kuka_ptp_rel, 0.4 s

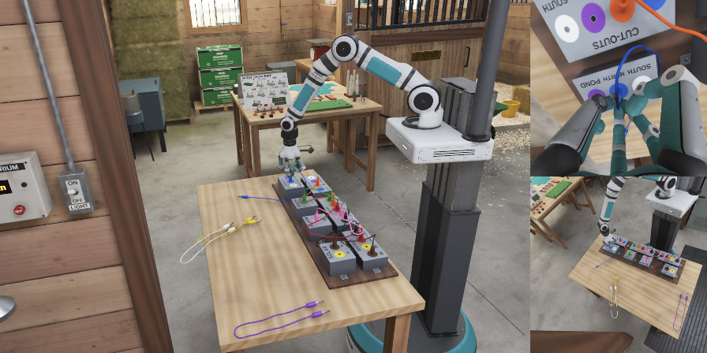R joints 25 53 96 0 31 -54, 559 -228 105, 1 0 -100, 87 50 0, 2, tips 0 -8 148, 26 -9 108, 5 8 146, -4 8 146, -26 -8 109. Torso joints 882. Base. Camera 685 1480 891, 0 -91 -42, -100 3 -5

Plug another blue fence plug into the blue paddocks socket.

PTP_REL {A1 0.02, A2 -1.85, A3 1.01, A4 0.04, A5 0.78, A6 -0.05}
GRIP(0.0)
SET_thumb({thumb_x 0.0, thumb_y -9.9, thumb_z 4.3})
SET_middle({middle_x 7.1, middle_y 5.4, middle_z 5.2})
SET_ring({ring_x -6.2, ring_y 3.9, ring_z 5.2})
SET_base({forward 0.3, left 0.0, turn_left 0.02})
